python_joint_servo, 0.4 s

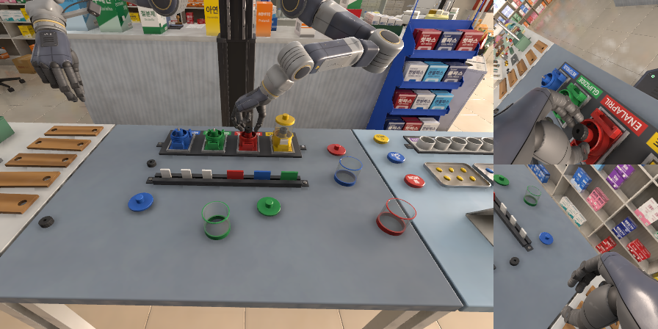R joints 99 97 -90 107 105 -52 -14, 414 -387 202, 0 0 -100, 94 33 0, 27, tips 15 26 125, 24 68 126, 6 67 125, -10 40 66, -21 39 60. L joints 45 68 -95 103 97 -66 -54, 358 52 77, 0 0 -100, 28 96 0, 30, tips 15 -25 124, 24 -70 125, 6 -69 125, -10 -41 63, -22 -40 56. Torso joints 566. Base. Camera 982 36 445, -77 1 -64, 0 100 2
right.servo_j([1.720, 1.696, -1.573, 1.865, 1.840, -0.899, -0.247])
right.gripper.move(0.027)
right.move_thumb(0.015, 0.026, 0.125)
right.move_index(0.024, 0.068, 0.126)
right.move_middle(0.006, 0.067, 0.125)
right.move_ring(-0.010, 0.040, 0.066)
right.move_little(-0.021, 0.039, 0.060)
left.servo_j([0.789, 1.195, -1.665, 1.799, 1.687, -1.150, -0.938])
left.gripper.move(0.030)
left.move_thumb(0.015, -0.025, 0.124)
left.move_index(0.024, -0.070, 0.125)
left.move_middle(0.006, -0.069, 0.125)
left.move_ring(-0.010, -0.041, 0.063)
left.move_little(-0.022, -0.040, 0.056)
torso.move(0.566)
base.move(0.000, 0.000, 0.000)

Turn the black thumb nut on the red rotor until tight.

right.servo_j([1.717, 1.696, -1.573, 1.863, 1.840, -0.899, -0.247])
right.move_index(0.024, 0.069, 0.126)
right.move_middle(0.006, 0.068, 0.126)
right.move_little(-0.021, 0.039, 0.059)
left.servo_j([0.963, 1.059, -1.761, 2.107, 0.983, -1.041, 0.089])
left.move_thumb(0.015, -0.024, 0.124)
left.move_index(0.024, -0.069, 0.125)
left.move_ring(-0.010, -0.041, 0.066)
left.move_little(-0.022, -0.040, 0.058)
